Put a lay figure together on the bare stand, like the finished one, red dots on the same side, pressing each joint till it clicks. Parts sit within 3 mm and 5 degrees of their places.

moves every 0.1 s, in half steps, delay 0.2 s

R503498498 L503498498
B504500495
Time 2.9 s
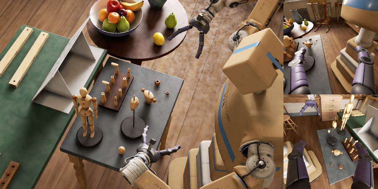C555 R557840554442545432423496563126t500426646i500574647e653785591 L531866455551535579583504445126t500575646i500426647e544829369

B513500484
B523501472
R494498499 B528501466
B527501468
B518501478
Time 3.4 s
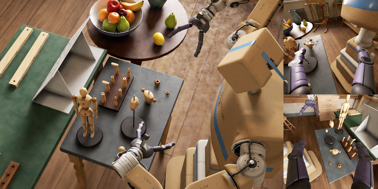C555 R554840558437545436427496569126t500426646i500574647e653785589 L522866462556535575579504439126t500575646i500426647e528829375

hold
L510494497
hold
hold
hold
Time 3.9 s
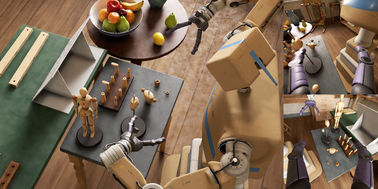C555 R554839560435545439430496572126t500426646i500574647e653785586 L518865465559535572576504436126t500575646i500426647e520830378

hold
hold
hold
R503492497 L503492497
R502484499e498490504 L502484499e499492508
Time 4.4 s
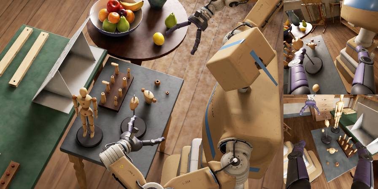C555 R553840560435545439430496571126t500426646i500574647e653785587 L517866465559535572576504436126t500575646i500426647e520829378

R502474499e499480508 L502474499e499482511
R502462499e499470508 L503462497e499468511
R503454497e499464506 L503454497e500462510
R502446496e501460502 L503448497e499458511
R502444496e501460502 L502444499e499456508
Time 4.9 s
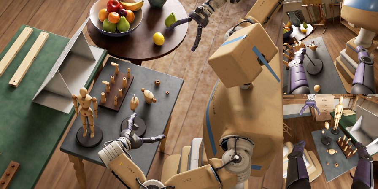C555 R553832561435545439430496571126t500426646i500574647e654779587 L517858465559535572577504436126t500575646i500426647e520824380

R502450499e500462503 L502450499e499458508
R502456499e498464504 L503458497e499462508
R503460497e498464507 L503462497e501462507
R503456497e499462506 L503456497e501458507
R502454496e498460504 L503454497e499458508
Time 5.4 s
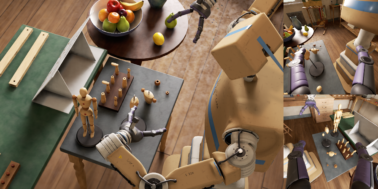C555 R553819561435545439430496571126t500426646i500574647e655768587 L517845465559535572577504436126t500575646i500426647e520813381

R502454496e498460504 L503454497e498458507
R502456499e498460504 L503454497e499458506
R502458499e497460505 L503458497e499460506
R503460497e497462505 L503462497e499462508
R503456497e498462504 L502458499e499460508
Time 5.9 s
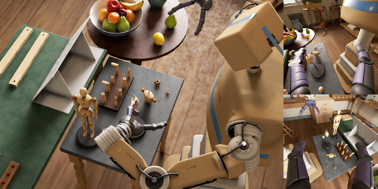C555 R553807561435545439430496571126t500426646i500574647e655757588 L517833465559535572576504436126t500575646i500426647e520802382

R503452497e498460504 L503452497e498458507
R502454496e498458504 L503452497e499458506
R502456496e497460505 L503458497e499458506
R502456499e497460505 L503458497e499458508
R502460499e495460507 L503462497e499460508
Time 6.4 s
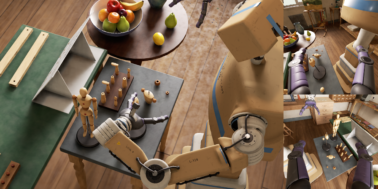C555 R553796560435545439430496571126t500426646i500574647e655746588 L517822465559535572577504436126t500575646i500426647e520791383

R503470497e495466507 L504468499e499464506
R502482496e497480505 L503480497e500476503
R502490496
hold
R503496497 L503496497
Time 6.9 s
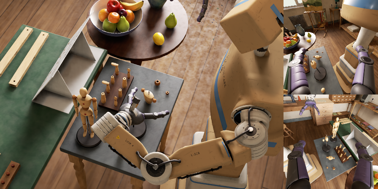C555 R553790561435545439430496571126t500426646i500574647e655739589 L517816466559535572576504436126t500575646i500426647e520784384

hold
hold
R497524500502494490500t500508500i500492500 Lt500492500i500509500
R491554502506488479500t500512500i500488500 Lt500488500i500512500
R487570506509484477500t500511500i500489500 Lt500489500i500511500
R484576508509486477500t500508499i500490499 Lt500492500i500511500
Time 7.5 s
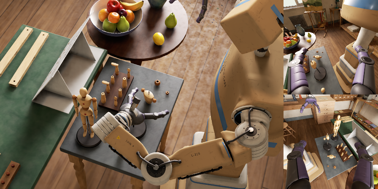C555 R552796561441551437427500568116t500433647i500566647e649738594 L517816465559535572577504436116t500567646i500434647e520784384

R481582508511488476500t500506500i500489500 Lt500494500i500511500
R481588508513490474500t500505500i500489500 Lt500495500i500511500
R479592506517492476500t500506500i500488500 Lt500494500i500511500
R479598506516496479500t500507500i500489500 Lt500493500i500511500
R482596507516500482500t500508500i500489500 Lt500492500i500511500
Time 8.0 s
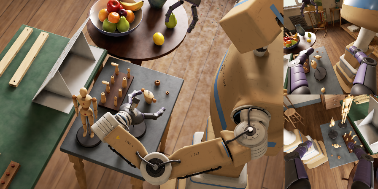C555 R547821564463568437420511559088t500445646i500549647e626748608 L517816466559535572577504436088t500556646i500451647e520784384

R482598507517502483500t500508500i500488500 Lt500492500i500511500
R484600505517506486500t500508500i500488500 Lt500492500i500512500
R487598503517510489500t500508500i500495500 Lt500492500i500505500
R491602502516512492500t500508500i500495500 Lt500492500i500505500
R491602502516514495500t500511500 Lt500489500i500504500
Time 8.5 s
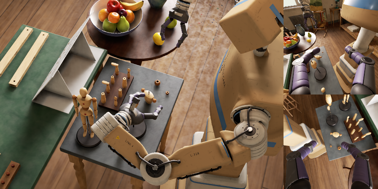C555 R541850566472580448424515563059t500457646i500533647e613773613 L517816466559535572577504436060t500543646i500466647e520784384

R494602502516518497500t500502500i500494499 Lt500498499i500505499
R497600503516522500500t500510498i500482495 Lt500490498i500518496
R500600503514526501500t500503499i500496499 Lt500496499i500505499
R501602502512528505500t500512498i500490498 Lt500488498i500512497
R503598500509528508500t500500501i500509502 Lt500500501i500491502
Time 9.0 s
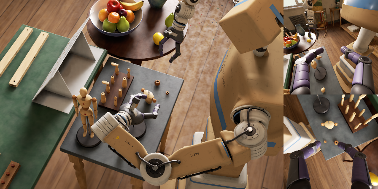C555 R540879568467587463437509577034t500470645i500521644e610793609 L517816466559535572576504436035t500530645i500479645e520784384

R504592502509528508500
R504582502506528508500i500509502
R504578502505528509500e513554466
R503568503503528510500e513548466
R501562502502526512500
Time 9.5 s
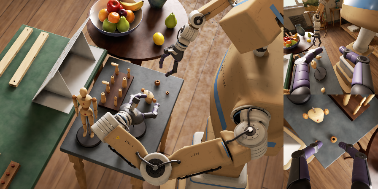C555 R540904569455586477458502591043t500470646i500529647e614809601 L517816466559535572576504436043t500530646i500471647e520784384

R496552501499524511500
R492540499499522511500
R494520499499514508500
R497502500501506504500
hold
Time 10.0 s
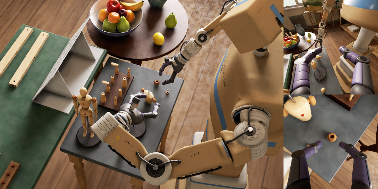C555 R539918569445582486476501597043t500470646i500529647e616820591 L517816465559535572576504436043t500530646i500470647e520784384

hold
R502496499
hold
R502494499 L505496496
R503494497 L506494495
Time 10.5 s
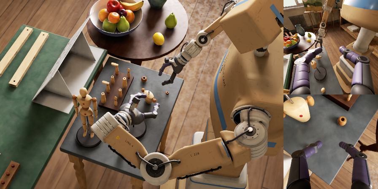C555 R539918569444582487477500597043t500470646i500529647e617820591 L517816466559535572576504436043t500530646i500470647e520784384

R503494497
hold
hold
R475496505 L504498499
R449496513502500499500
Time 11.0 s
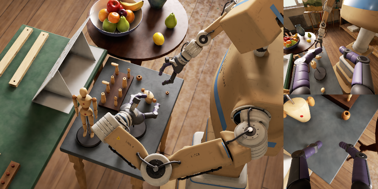C555 R539917569444582487477500597043t500470646i500529647e617820591 L517815465559535572576504436043t500530646i500470647e521784383

R437498518
R436498519
R440496518498500501500
R449494516
R455498514
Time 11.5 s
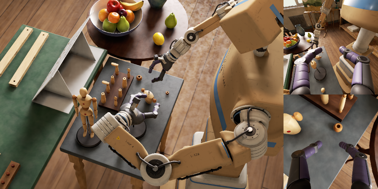C555 R523918574444582487477500597043t500470646i500529647e605823588 L517815465559535572576504436043t500530646i500470647e521784383

R463500512
R481500505
R494498499
hold
hold
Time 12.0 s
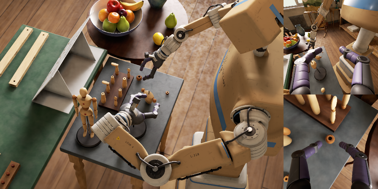C555 R515918577444582486477500597043t500470646i500529647e598824586 L517815465559535572576504436043t500530646i500470647e521784383

R496506495
R489518493
R486522493
R486520493t500505500i500495500
R489516493
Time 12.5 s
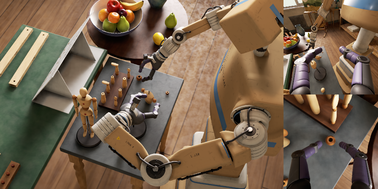C555 R513922576444582486477500597043t500470646i500529647e594826582 L517815465559535572576504436043t500530646i500470647e521784383

R492510496t500505500i500495500
Rt500505500i500495500
Rt500505500i500495500
Rt500505500i500495500
R503500497500502500500t500505500i500495500
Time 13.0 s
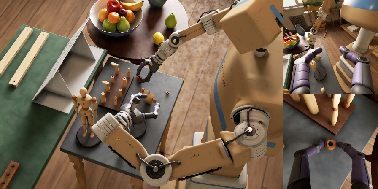C555 R511925575444582487477500597029t500478646i500523647e589827579 L517815465559535572576504436043t500530646i500470647e521784383

Rt500502499i500496499
Rt500506498i500490497
Rt500509496i500485494
Ri500485495
R503498500t500510497
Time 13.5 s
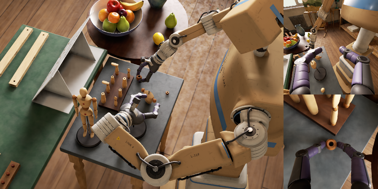C555 R511925575444582487478500597025t500480646i500521646e590827578 L517815465559535572576504436043t500530646i500470647e521784383

hold
hold
R503482500
R503466497502498499500e513486528
R503452485502488499500t500506498i500492498e512478537
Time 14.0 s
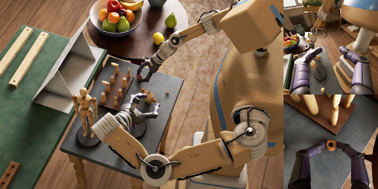C555 R511924575444582487478500597023t500480646i500520646e591827579 L517815465559535572576504436043t500530646i500470647e521784383

R500444469500478500500t500504499i500495499e507474533
R499438452500472500500
R497436440499472498500t500505498i500492498
R494430430497472500500t500507498i500491498
R492424424497470500500t500508497i500489497
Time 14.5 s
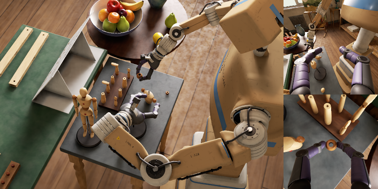C555 R510910565448582477460500592024t500480646i500521646e593821588 L517815465559535572576504436043t500530646i500470647e521784383

R493422423496470498500i500488496
R493416418494470499500t500509497i500486496
R491416417496472501500i500486495
R490414415497472500500t500510497
R491416417497472500500e443480490
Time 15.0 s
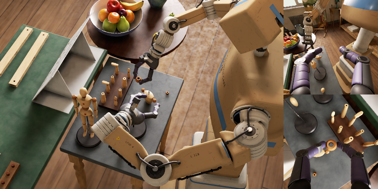C555 R508889544456581463437502578023t500480646i500520646e588816591 L517815465559535572576504436043t500530646i500470647e521784383

R490416415496472501500e439478485
R490420418497474500500
R492424421497476500500
R492428424497478500500
R491438430499480498500
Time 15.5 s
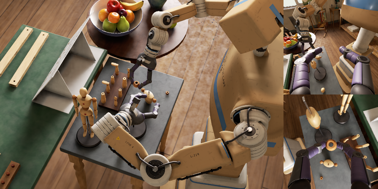C555 R505868522466580451420502560023t500480646i500520646e574811587 L517815465559535572576504436043t500530646i500470647e521784383

R494448435500482500500t500508497i500489497
R496456441503484500500t500505498i500493498
R497470448504486499500t500504499i500495499
R497484456504488499500
R501492473504492499500
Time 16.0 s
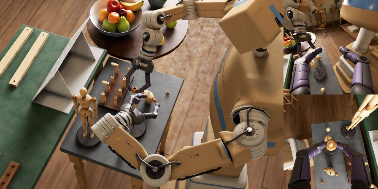C555 R503855505474581448412502547024t500480646i500520646e560807577 L517815465559535572576504436043t500530646i500470647e521784383

hold
hold
hold
hold
hold
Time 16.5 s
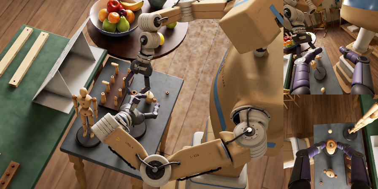C555 R503855502476582448410501544024t500480646i500521647e557805574 L517815465559535572576504436043t500530646i500470647e521784383

R503498500
hold
R503498500
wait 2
R503498500
R503500503499500498500
R504504505496500495500
R504506502
R503508500
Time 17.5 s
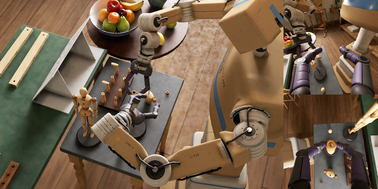C555 R503855502477582448410503544024t500480646i500521647e557806574 L517815465559535572576504436043t500530646i500470647e521784383

R503508500
R503508500
R503508500
R503510500
R503510500
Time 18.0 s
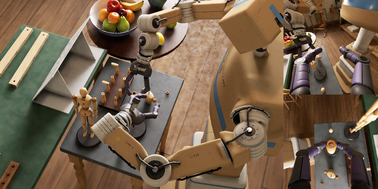C555 R503858502478582447410504544024t500480646i500521647e558807574 L517815465559535572576504436043t500530646i500470647e521784383

R503508500
R503508500
R503508500
R503508497
R503508497
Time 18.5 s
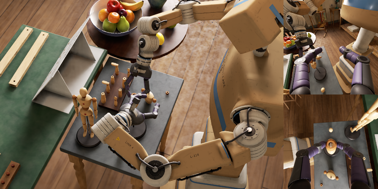C555 R503861502478582447410504544024t500480646i500521647e559808574 L517815465559535572576504436043t500530646i500470647e521784383

R503508500
R503508500
R503510500
R503508500
hold
